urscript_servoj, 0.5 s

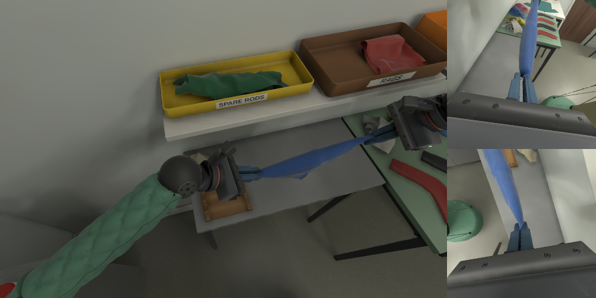R joints 92 62 -69 126 99 -82 -22, 637 -211 291, 26 36 -90, 97 -8 25, 2. L joints 74 59 -63 126 112 -50 -27, 629 93 246, 9 -85 -52, -100 -7 -5, 7. Torso joints 506. Base. Camera 417 211 748, 52 -9 -85, -21 -98 -3
servoj([1.6114, 1.0861, -1.2039, 2.1998, 1.7348, -1.4260, -0.3910]) # right
rq_move(251) # right
servoj([1.2858, 1.0349, -1.0939, 2.2065, 1.9502, -0.8769, -0.4756]) # left
rq_move(238) # left
set_torso([0.506])
set_base([0.000, 0.000, 0.0000])

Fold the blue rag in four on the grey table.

servoj([1.6454, 1.0520, -1.2102, 2.1985, 1.7133, -1.4823, -0.3644]) # right
rq_move(255) # right
servoj([1.2718, 1.0251, -1.1078, 2.2102, 1.9190, -0.8650, -0.4701]) # left
rq_move(242) # left
